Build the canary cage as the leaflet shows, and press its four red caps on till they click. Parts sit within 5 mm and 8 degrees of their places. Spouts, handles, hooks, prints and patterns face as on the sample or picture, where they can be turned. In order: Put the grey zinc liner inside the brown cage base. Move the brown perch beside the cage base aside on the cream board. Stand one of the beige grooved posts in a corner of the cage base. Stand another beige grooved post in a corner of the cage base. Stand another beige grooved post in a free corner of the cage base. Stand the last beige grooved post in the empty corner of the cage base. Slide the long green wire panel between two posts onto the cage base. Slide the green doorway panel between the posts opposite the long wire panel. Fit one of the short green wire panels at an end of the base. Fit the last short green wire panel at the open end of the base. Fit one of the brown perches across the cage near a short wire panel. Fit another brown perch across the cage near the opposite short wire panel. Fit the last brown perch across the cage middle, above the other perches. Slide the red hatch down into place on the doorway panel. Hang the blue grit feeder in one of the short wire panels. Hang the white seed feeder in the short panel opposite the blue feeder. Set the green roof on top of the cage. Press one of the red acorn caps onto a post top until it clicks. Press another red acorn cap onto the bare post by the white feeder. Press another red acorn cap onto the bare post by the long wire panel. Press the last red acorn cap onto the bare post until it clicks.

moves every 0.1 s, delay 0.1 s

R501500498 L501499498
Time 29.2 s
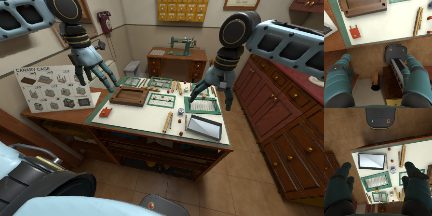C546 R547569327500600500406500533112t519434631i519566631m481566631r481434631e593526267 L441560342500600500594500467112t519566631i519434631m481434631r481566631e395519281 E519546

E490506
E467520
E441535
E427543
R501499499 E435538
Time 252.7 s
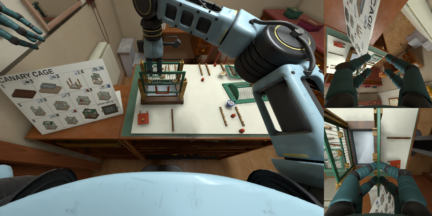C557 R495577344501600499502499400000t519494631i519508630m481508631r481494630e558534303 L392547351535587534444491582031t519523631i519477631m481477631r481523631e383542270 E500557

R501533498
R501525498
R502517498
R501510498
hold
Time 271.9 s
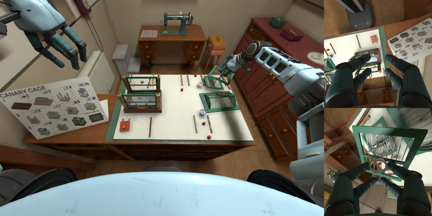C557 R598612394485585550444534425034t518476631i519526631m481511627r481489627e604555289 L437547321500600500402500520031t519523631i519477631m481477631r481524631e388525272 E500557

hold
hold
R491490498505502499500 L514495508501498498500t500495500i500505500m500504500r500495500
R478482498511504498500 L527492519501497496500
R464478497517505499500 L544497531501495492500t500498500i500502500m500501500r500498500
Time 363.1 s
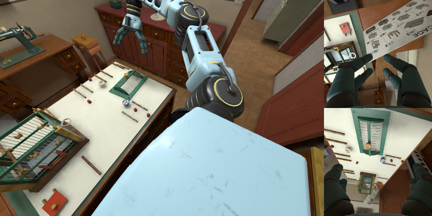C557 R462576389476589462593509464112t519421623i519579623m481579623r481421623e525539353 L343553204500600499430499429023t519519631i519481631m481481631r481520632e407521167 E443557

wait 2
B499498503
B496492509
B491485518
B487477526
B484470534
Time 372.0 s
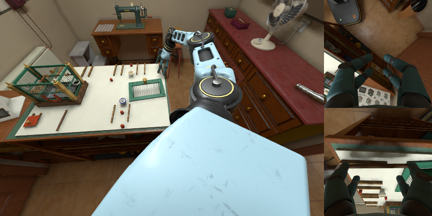C557 R499627421462593495513500401112t519431629i519571628m481553634r481447634e540557352 L343553204500600499430499428023t519519631i519481631m481481631r481520632e406521167 E442557

Rt500510503i500482506m500499500r500501500
R499497496500499500500t500510504
R493488489498495502500
R485479480495491506500
R474471466491485511500
R465467455488480516500
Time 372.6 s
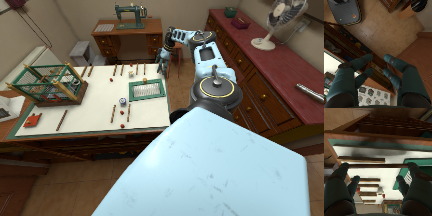C557 R497625419461592492517499401112t519431629i519571628m481552634r481448634e541556352 L343553204500600499430499428023t519519631i519481631m481481631r481520632e407521167 E442557

R459467447487477519500e505493500
R455468442487477521500
R454470440487479521500i500483506m500501500r500499500
R453471439488480520500
R452472439489482520500t500509503m500502500r500498500
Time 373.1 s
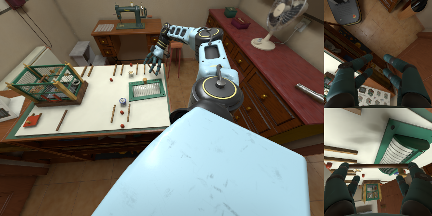C557 R481612399447578466545491411112t519431629i519571628m481552634r481448634e545553352 L343553204500600499430499428023t519519631i519481631m481481631r481520632e407521168 E442557

R452473438491484519500m500501500r500499500
R452474438492486518500t500510503i500482506r500501500
R452474437493489516500t500511504m500499500
R452474437494492512500i500482506
R451474437496495508500
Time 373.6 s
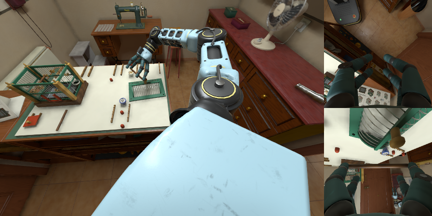C557 R462602376440558446564495423112t519431629i519571628m481554634r481447634e547553351 L343553204500600499430499428023t519519631i519481631m481481631r481520632e407521168 E442557

R451475436
R451475437e488494504
R454476439499499501500
R458478444
R466482454
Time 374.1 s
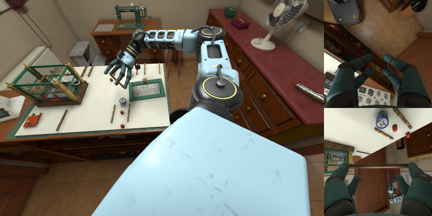C557 R442592352439553441568497427112t519431629i519571628m481553634r481448634e545552352 L343553204500600499430499429023t519519631i519481631m481481631r481520632e407521168 E442557

R474487465
R483491476
R489494485
R494496491
R497497495
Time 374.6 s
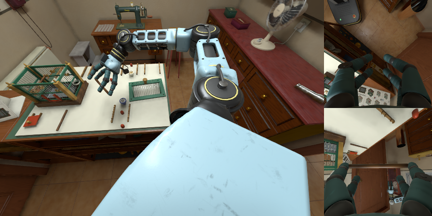C557 R432587338439553441568497427112t519431629i519571628m481553634r481448634e540551353 L343553204500600499430499428023t519519631i519481631m481481631r481520632e407521168 E442557

hold
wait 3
R501500499
E506500
E526500
E557500
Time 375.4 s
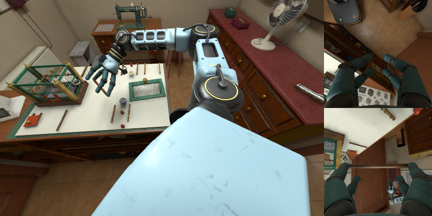C557 R431587337439552441568497427112t519431629i519571628m481553634r481448634e540551353 L343553205500600500430499429023t519519631i519481631m481481631r481520632e406521168 E443557

E591500
E620500
E640500
E650500
E649500
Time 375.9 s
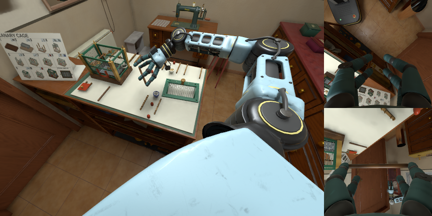C557 R487587358418552476526497404112t519431629i519571628m481553634r481448634e591551322 L348553281499600500405499469023t519519631i519481631m481481631r481520632e387521219 E470557

E636500
E613500
E581500
hold
hold
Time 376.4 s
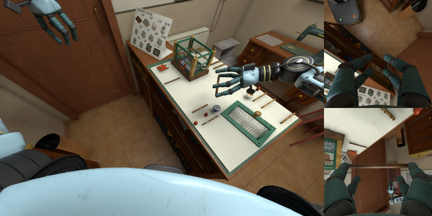C557 R570587338422552533459497409112t519431629i519571628m481553634r481448634e627551245 L414553368499600500407499537023t519519631i519481631m481481631r481520632e405521295 E510557

hold
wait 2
Ri501481506
hold
B500501499
B503505494
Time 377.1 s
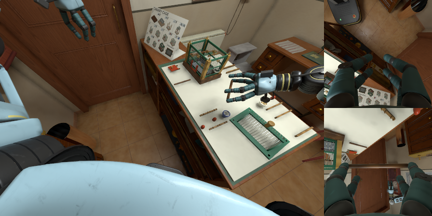C557 R577587333424552539452497412112t519431629i519571628m481553634r481448634e627551236 L424553374499600500410499543023t519519631i519481631m481481631r481520632e409521302 E514557

B507511487
B511518478
B516526470
B520532462
B524538455
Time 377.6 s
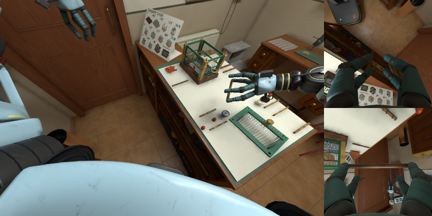C557 R577587334424552539452497412112t519431629i519571628m481553634r481448634e626551237 L423553375499600500410499543023t519519631i519481631m481481631r481520632e409521303 E514557

B527543448
B531547442
B534551438
B536554434
B538556430
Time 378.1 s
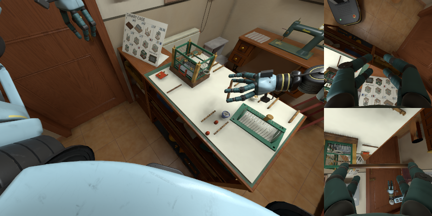C557 R577587334424552539452497412112t519431629i519571628m481553634r481448634e627551237 L424553375499600500410499543023t519519631i519481631m481481631r481520632e409521303 E514557

B539558428
B539559428
B539559428
B539558429
B538556431
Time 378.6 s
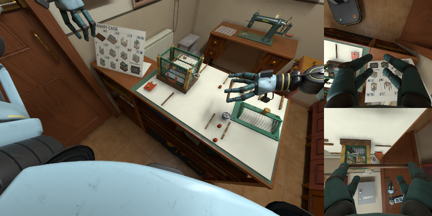C557 R577587334424552539452497412112t519431629i519571628m481553634r481448634e628551236 L424553374500600500410500544023t519519631i519481631m481481631r481520632e410521302 E514557

B536554434
B533551438
B530547443
B527542449
B524536455
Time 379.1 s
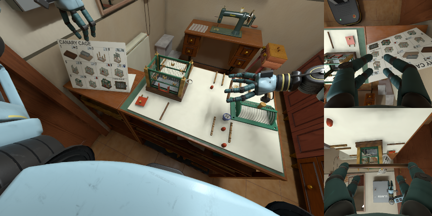C557 R577587333424552539452497412112t519431629i519571628m481553634r481448634e628551235 L424553374500600500410500544023t519519631i519481631m481481631r481520632e410521302 E514557

B520531463
B515525470
B511518478
B507510487
hold
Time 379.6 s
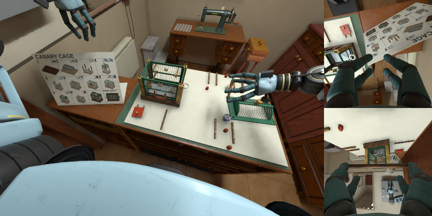C557 R578587333424552539452497412112t519431629i519571628m481553634r481448634e628551234 L424553374500600500410500544023t519519631i519481631m481481631r481520632e410520301 E514557

hold
hold
hold
Rt500510503i501480506
hold
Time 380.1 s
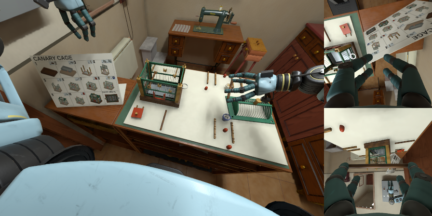C557 R577587333424552539452497412112t519431629i519571628m481553634r481448634e627551236 L423553374499600500410499544023t519519631i519481631m481481631r481520632e409521302 E514557

hold
Rt499511504i501481506
hold
hold
hold
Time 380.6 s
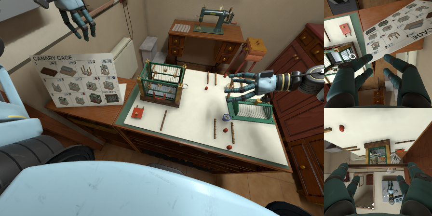C557 R577587333424552539452497412112t518430628i519570629m481553634r481448634e627551236 L424553374499600500410499544023t519519631i519481631m481481631r481520632e409521302 E514557

R492494502501498501500 L511496503501492499500
R482489505503497503500 L524493507502483497500
R469491510504495505500 L540494511502473495500
R461498514505494506500 L550499512502466493500
R462504513505494506500 L557504512501462492500
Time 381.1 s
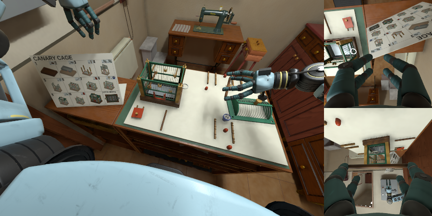C557 R573585335422550538455498411112t518430629i519570629m481553634r481448634e627551238 L430551376502600502405501530023t519519631i519481631m481481631r481520632e413520304 E514557

R469506511505495505500 L560508510500460490500e522499511
R478505507 L561510507499459489500e521499510
R485503503502498502500 L561511503497459489500e520500509
R491502501 L562513500495460488500e519502509
R495501500501499501500 L562514498493460488500
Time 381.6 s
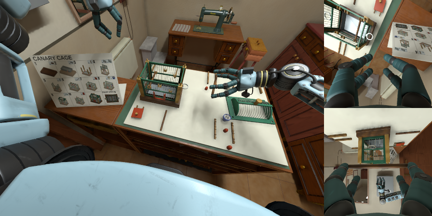C557 R561586339417543535461500408112t518430629i519570629m481553634r481448634e624554245 L453554381512599505403512477023t519519631i519481631m481481631r481520632e421519308 E514557

R498500500 L562516496491460487500
L562516493490460487500
Rt501511504i500483506 L561517490488460487500
L561516487486460488500e518504507
L560517484483461488500e519504506
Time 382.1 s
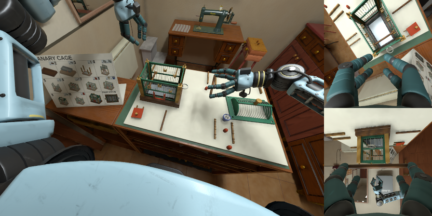C557 R560587340416542535462500408112t518430629i519570629m481553634r481448634e624554246 L478561379525597503433520429023t519520631i519481631m481481631r481520632e427521311 E514557

L560517482482461489500e519504506
L558517480480462489500e518505506
L557516479479462490500e516509507
L555516476477463490500e515512508
L554515474476464491500
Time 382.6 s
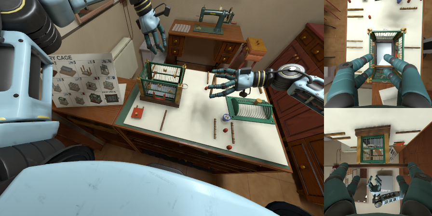C557 R560586340416542535462500408112t519430629i519570629m481553634r481448634e624554246 L502567373539592497481504402023t519520631i519481631m481481631r481520632e434522313 E514557

L552515472474465492500
L551514471473465493500e514514507
L550514470472466494500e514518508
L549514469471467495500e514519508
L548513467470468496500e514520507
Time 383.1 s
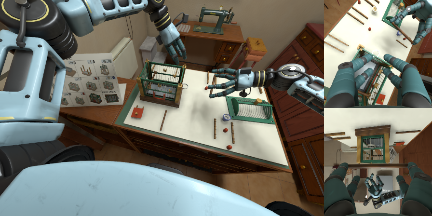C557 R560586340416542535462500408112t519430629i519570629m481553634r481448634e624554246 L523573363551585487528470409023t519520631i519481631m481481631r481520632e439527316 E514557

L547513466469469497500e515520506
L545513465468470498500e516521506
L543513465469472499500e516521505
L537512470474477500500e514518503
L529511476480483500500e513517503
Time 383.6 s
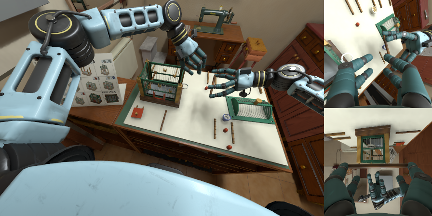C557 R560586340416542535462500408112t519430629i519570629m481553634r481448634e624554246 L542578350561576477558438447023t519520631i519481631m481481631r481520632e445534318 E514557

L520508483486488500500e511515503
L513506488491493500500e508513502
L507503493495496499500
L503502496497498499500
Rt500512505i500483506
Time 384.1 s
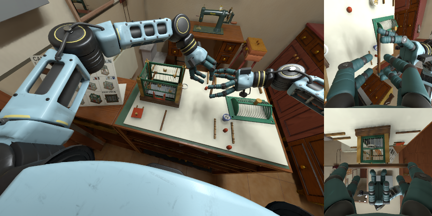C557 R560587340416542535462500408112t519430629i519570629m481553634r481448634e624554246 L551582343565571473565430471023t519520631i519481631m481481631r481520632e449539319 E514557

L499500498
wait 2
Rt500510503i500483505m500501500r500499500
Rt500509503i500485505m500503500r500497500
Rt500508503i500486505m500504499r500496499
Rt500509504i500484506m500501500r500499500
Rt500511503i500482506m500498500r500502500 L499500499
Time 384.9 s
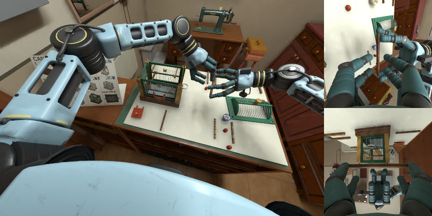C557 R560587340416542535462500408112t519431629i519571628m481556634r481445634e624554246 L552582342565570473565429473023t519520631i519481631m481481631r481520632e449540319 E514557

Rt500511504m500497501 L504504497500499500500
L509509495
L512513494501499500500
L514515494501499500500
L513515494
L512513493t500495500i500506500m500505500r500494500
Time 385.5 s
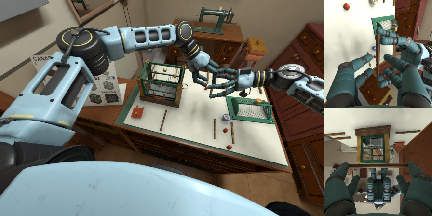C557 R560587340416542535462500408112t519431629i519571628m481553635r481447634e624554246 L555586341566571474565429473023t519520631i519481631m481481631r481520632e451541319 E514557

L508510495
L505506496t500495500r500494500
L502503498t500495500i500506500m500505500r500494500
Lt500495500i500506500m500505500r500494500
Lt500495500i500506500r500494500
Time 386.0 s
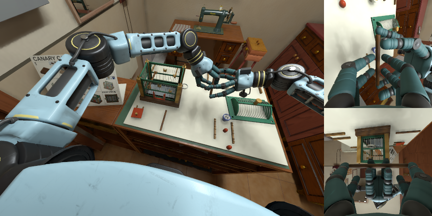C557 R560587340416542535462500408112t519431629i519571628m481553635r481447634e624554246 L559590340566571474566429473011t519514631i519487631m481486631r481514632e454543319 E514557

Lt500497500i500500499m500505500r500498499
Lt500498499i500505498m500503499r500495498
Lt500495497i500511495m500508496r500490495
Lt500492496i500516493m500513494r500486493
Lr500486493
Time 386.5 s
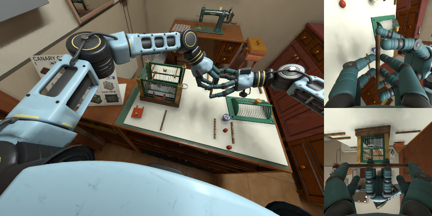C557 R560587340416542535462500408112t519431629i519571629m481553635r481447634e624554246 L559590340566571474566429473006t519511631i519489631m481488631r481511632e455544319 E514557

Lr500486494
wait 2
R500499499t500505502i500491503
R501498498t501500500i500499500
R504496497t500498498i500502498m500502500r500498500
R509494495t500496497i500504497m500505499r500495500
R515491492t499490493i500510493m500518493r500481493
R522488489t500492495i500508495m500521491r500479491
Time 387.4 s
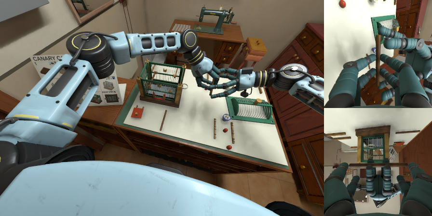C557 R561586339416542535462500408112t519429628i519573627m481555635r481446634e624554245 L559590340566571474566429473005t519510631i519489631m481489631r481510631e455544319 E514557

R527485487i500504497m500519490r500481490
R528485487m500512493r500488493
R521488490m500507496r500493496
Rm500504498
Rr500498499
